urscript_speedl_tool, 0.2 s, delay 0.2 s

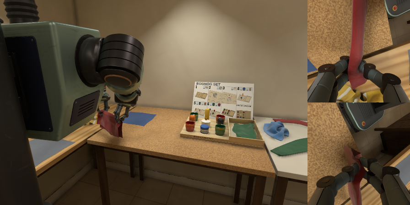R -209 383 969, -34 89 -29, -61 -45 -65, 0, tips 0 -6 147, 12 6 148, -12 5 148. L -343 384 1097, -5 100 -6, -68 -8 -73, 0, tips 0 6 147, 12 -6 148, -12 -5 148. Base. Camera 510, -1 28 96, 100 2 0

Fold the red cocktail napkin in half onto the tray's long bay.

speedl(in_tool([0.003, 0.031, 0.018, -0.18, -0.04, 0.15]), a=5) # right
rq_move(255) # right
set_thumb([0.000, 0.000, 0.000]) # right
set_index([0.000, 0.000, 0.000]) # right
set_middle([0.000, 0.000, 0.000]) # right
speedl(in_tool([0.004, 0.016, -0.004, -0.05, 0.00, 0.14]), a=5) # left
rq_move(255) # left
set_thumb([0.000, 0.000, 0.000]) # left
set_index([0.000, 0.000, 0.000]) # left
set_middle([0.000, 0.000, 0.000]) # left
set_base([0.000, 0.000, 0.00])
